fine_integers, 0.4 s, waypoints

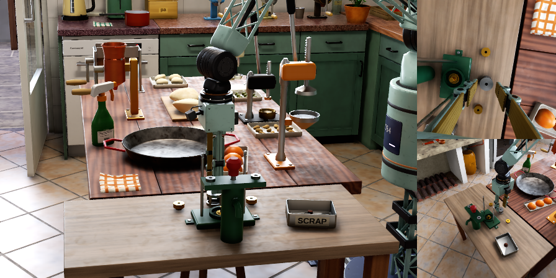R 821 320 832, 0 0 -100, 1 -100 0, 57. Camera 1190 2127 1562, -18 -93 -31, -98 18 1
82077,32039,83185,31409,140,-27,5728

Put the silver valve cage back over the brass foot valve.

82027,32045,80909,31412,140,-2,5728
